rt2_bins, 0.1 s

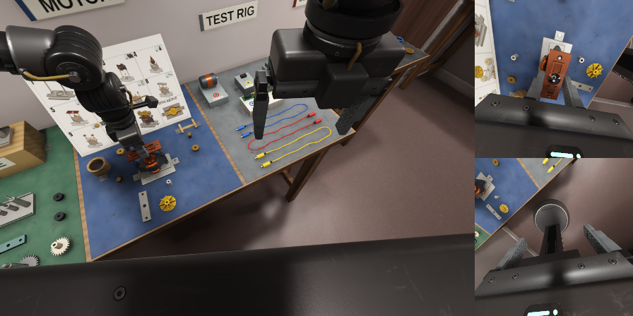R 298 -108 404, 0 0 -100, 0 -100 0, 110. L 475 253 127, 0 0 -100, -91 -40 0, 35. Base. Camera 119 -5 622, 52 -4 -85, -7 -100 0

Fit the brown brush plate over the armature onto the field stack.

0 128 128 128 128 128 128 0 128 128 121 128 128 128 185 128 128 128
